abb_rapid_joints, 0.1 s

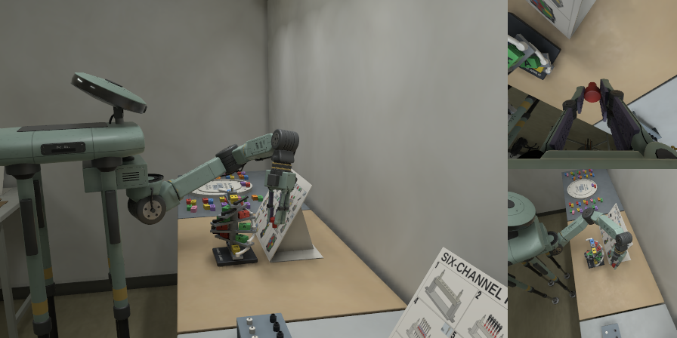R joints -12 111 74 90 55 99 -116, 582 -330 1039, -21 -13 -97, 51 -86 1, 25. Torso joints 614. Base. Camera 42 -1591 1478, 34 92 -20, 93 -35 -2
MoveAbsJ [-12.5,110.9,73.7,89.5,55.4,99.1,-116.4], vmax, fine, tool0;
g_MoveTo 25.2;
Set_torso [613.6];
Set_base [0.0,0.0,0.0];

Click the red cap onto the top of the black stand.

MoveAbsJ [-15.8,113.8,68.5,89.6,50.9,104.2,-115.0], vmax, fine, tool0;
g_MoveTo 1.0;
